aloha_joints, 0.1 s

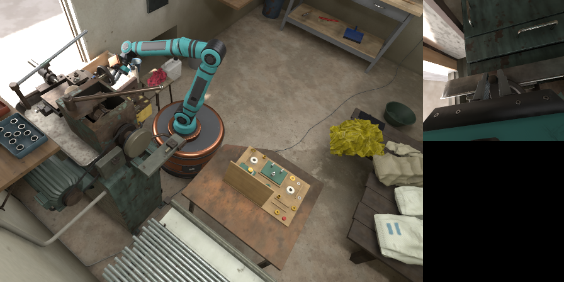R joints 73 -18 130 55 63 -97, 343 -370 911, 77 0 -64, 1 100 0, 19. Base. Camera 1039 720 2077, -52 -25 -82, -58 80 13
[1.278, -0.315, 2.272, 0.965, 1.104, -1.698, 0.17, 0.000, 0.000, 0.000]

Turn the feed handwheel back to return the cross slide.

[1.275, -0.317, 2.272, 0.958, 1.103, -1.690, 0.14, 0.000, 0.000, 0.000]
